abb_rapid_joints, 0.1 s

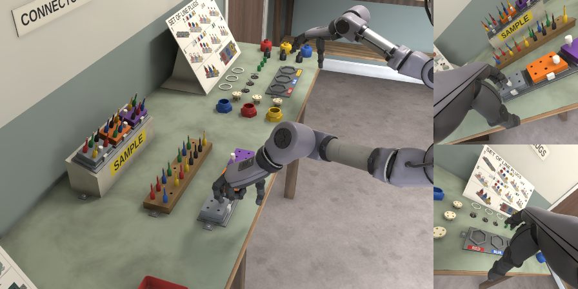R joints 0 -10 110 -11 -60 2, 515 -232 142, 23 0 -97, 97 -10 23, 96, tips 15 -12 123, 26 105 124, 5 106 125, -16 106 122, -40 102 103. L joints -29 38 111 5 -49 51, 351 468 63, 2 0 -100, -91 -41 -2, 76, tips 15 -2 124, 25 -94 125, 5 -92 125, -11 -40 66, -27 -37 60. Torso joints 547. Base. Camera -78 1185 786, 47 -68 -56, -82 -57 0
T_ROB_R: MoveAbsJ [0.0,-10.2,110.0,-11.3,-59.6,2.3], vmax, fine, tool0;
T_ROB_R: g_MoveTo 96.0;
T_ROB_R: Set_thumb [15.0,-12.1,123.1];
T_ROB_R: Set_index [25.9,105.4,124.4];
T_ROB_R: Set_middle [5.0,106.3,125.3];
T_ROB_R: Set_ring [-16.1,106.2,121.7];
T_ROB_R: Set_little [-39.7,102.0,103.2];
T_ROB_L: MoveAbsJ [-29.2,38.0,110.5,4.6,-49.4,50.9], vmax, fine, tool0;
T_ROB_L: g_MoveTo 75.8;
T_ROB_L: Set_thumb [15.2,-2.1,124.0];
T_ROB_L: Set_index [24.8,-94.1,125.2];
T_ROB_L: Set_middle [5.0,-91.8,125.3];
T_ROB_L: Set_ring [-11.3,-40.1,66.3];
T_ROB_L: Set_little [-27.0,-37.3,59.6];
Set_torso [547.1];
Set_base [0.0,0.0,0.0];

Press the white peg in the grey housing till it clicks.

T_ROB_R: MoveAbsJ [-0.1,-10.0,110.3,-11.2,-59.7,2.3], vmax, fine, tool0;
T_ROB_L: MoveAbsJ [-30.0,36.2,108.8,3.7,-47.9,50.1], vmax, fine, tool0;
T_ROB_L: g_MoveTo 75.1;
T_ROB_L: Set_thumb [15.1,-1.6,123.9];
T_ROB_L: Set_index [24.5,-91.9,125.9];
T_ROB_L: Set_middle [5.0,-91.8,124.9];
T_ROB_L: Set_ring [-11.3,-40.1,66.6];
T_ROB_L: Set_little [-27.1,-37.0,59.1];
